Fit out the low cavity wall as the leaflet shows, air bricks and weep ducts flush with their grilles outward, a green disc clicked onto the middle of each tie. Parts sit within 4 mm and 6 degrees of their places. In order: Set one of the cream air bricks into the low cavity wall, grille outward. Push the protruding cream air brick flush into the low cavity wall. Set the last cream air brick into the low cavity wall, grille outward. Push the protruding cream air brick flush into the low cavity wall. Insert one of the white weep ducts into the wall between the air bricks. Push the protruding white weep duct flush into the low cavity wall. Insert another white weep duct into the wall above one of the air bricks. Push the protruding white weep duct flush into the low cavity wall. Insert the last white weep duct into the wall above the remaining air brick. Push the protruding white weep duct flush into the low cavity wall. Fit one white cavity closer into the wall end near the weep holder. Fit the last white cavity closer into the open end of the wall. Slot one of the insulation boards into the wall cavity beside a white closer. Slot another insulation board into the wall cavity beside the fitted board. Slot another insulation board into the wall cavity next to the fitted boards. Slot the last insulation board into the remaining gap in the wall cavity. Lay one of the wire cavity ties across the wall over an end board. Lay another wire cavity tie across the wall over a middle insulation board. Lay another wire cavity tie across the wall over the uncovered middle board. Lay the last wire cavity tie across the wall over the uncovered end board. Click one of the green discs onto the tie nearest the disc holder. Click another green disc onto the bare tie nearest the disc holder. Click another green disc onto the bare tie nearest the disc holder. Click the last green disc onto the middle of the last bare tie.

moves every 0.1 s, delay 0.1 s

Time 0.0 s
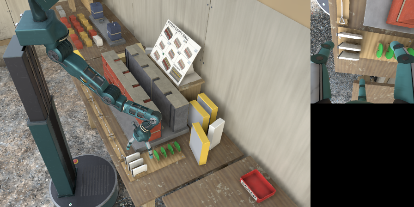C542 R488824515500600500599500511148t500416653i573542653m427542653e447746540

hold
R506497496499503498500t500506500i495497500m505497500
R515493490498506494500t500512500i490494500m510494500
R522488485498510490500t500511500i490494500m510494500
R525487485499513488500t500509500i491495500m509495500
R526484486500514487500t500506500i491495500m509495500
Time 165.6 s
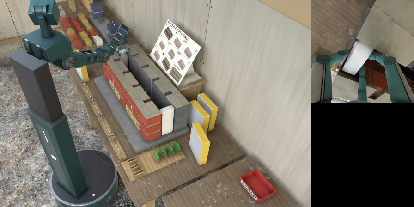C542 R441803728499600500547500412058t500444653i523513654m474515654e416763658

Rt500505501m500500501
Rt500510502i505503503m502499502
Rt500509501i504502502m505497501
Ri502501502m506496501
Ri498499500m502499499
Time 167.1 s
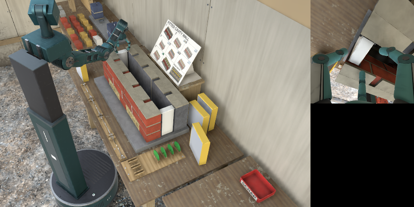C542 R436789729500600501548501412093t500449653i553531650m456526653e413760661

R446489504502494498500i492496502
R443493504503493498500
R443497502503491498500
R444500501503488498500
R444503500502487498500
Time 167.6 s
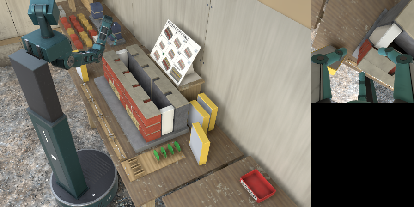C542 R411784730503600506557503418088t500448653i546526652m455526653e401767663

R444506499500486499500
R444510499499486500500
R445513500497486501500
R447516501496488501500
R448518502496489501500
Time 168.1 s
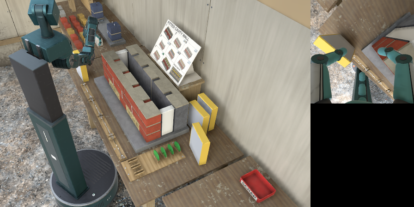C542 R382788730503600507575502434088t500448653i546526652m455526653e386772664

R449521502496490502500
R450523503497491502500
R457525503498493501500
R470524503499494501500
R483518501
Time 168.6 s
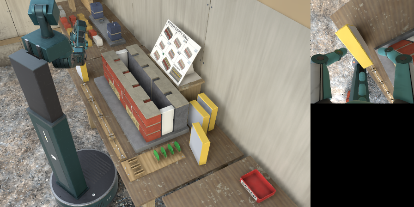C542 R355800731501600500586499449088t500448653i546526652m455526653e371774663

R493509500
R499502500
hold
hold
R500509501
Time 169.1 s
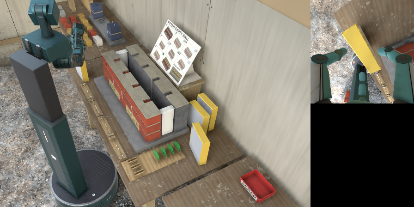C542 R352804731500600500587500451088t500448653i546526652m455526653e371775663

R500518501
R501520500499499500500
R501514500
R500507500500500500500
hold
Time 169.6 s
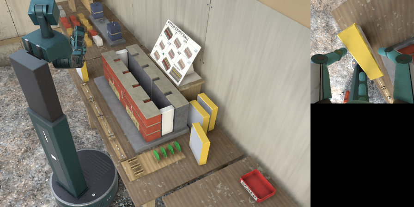C542 R352811731500600500587500451088t500448653i546526652m455526653e371777661

hold
hold
Rt500513500i485491500m512493500
hold
Ri486492500
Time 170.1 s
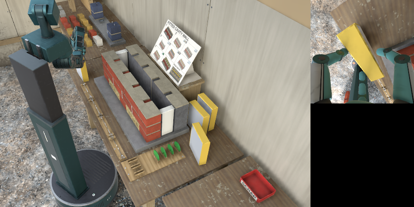C542 R352811731500600500587500451074t500455653i539522653m460523653e371777661

hold
Rt500504499i489494499m504497499
Rt500506499i485491498m506496499
Rt500507498i483490496m508495498
Rt500508498i481489494m510494498
Rt500509498i480488493m511494498
Rt500510498m512493497
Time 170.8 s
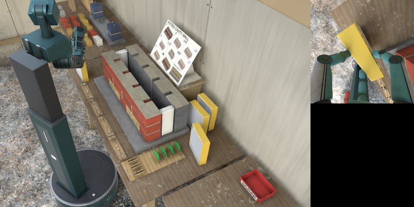C542 R352811731500600500587500451061t500461652i533519654m466520653e371777661

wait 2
R500487500
R499472500
R491461499500498501500
R482458496500496501500
R474457494499495501500
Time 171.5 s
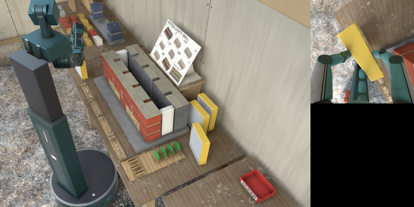C542 R351802731500600500588500452060t500462652i533519654m466519653e370774664

R469458493499494501500
R466459492499492502500
R466459492498490502500
R467459492498489503500
R466458493498488503500
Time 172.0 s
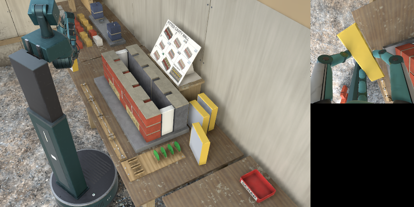C542 R333778727497600498594502466060t500462652i533519654m466519653e360758671

R466459493498488503500
R466458493498488503500
R466459492498489503500
R466459492499490503500
R467459492499492503500
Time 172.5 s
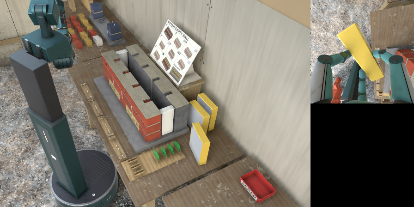C542 R317759723493600493599505484060t500462652i533519654m466519653e352743674

R468460493499494502500
R471464494500495502500
R477471495500497501500
R487483497
hold
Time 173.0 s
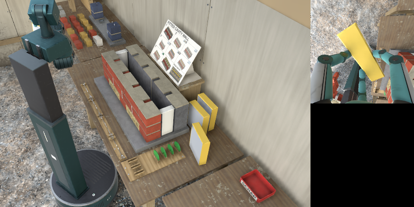C542 R300739719491599491600508495060t500462652i533519654m466519653e343719672

hold
hold
hold
R500499499
R500494499e500495500
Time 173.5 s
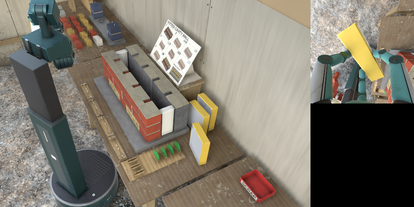C542 R300739720491599491599509495060t500462652i533519654m466519653e343719672

R500487499e500487501
R500481500e500481500
R500482500e500482500
R500488500
hold
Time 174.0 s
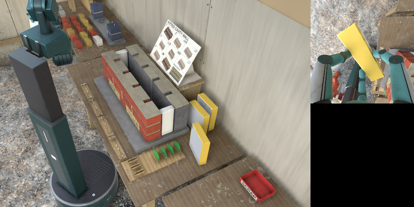C542 R300732719491599491599509495060t500462652i533519654m466519653e343713672

hold
hold
hold
hold
B499500498
B497500493
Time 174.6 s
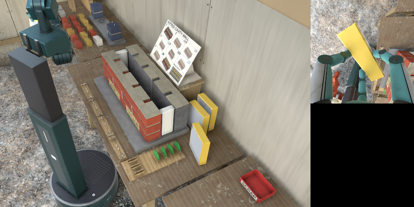C542 R300731720491599491599509495060t500462652i533519654m466519653e343712672

B495500485
B492500475
R501499499 B488500466
R502499499 B485501457
B483501448
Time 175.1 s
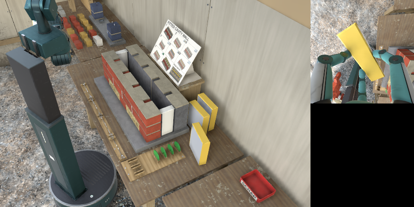C542 R306731720491599492599509490060t500462652i533519654m466519653e346712671

B480501441
R501500500 B478502435
B475502427
B474502422
R500499499 B472503418
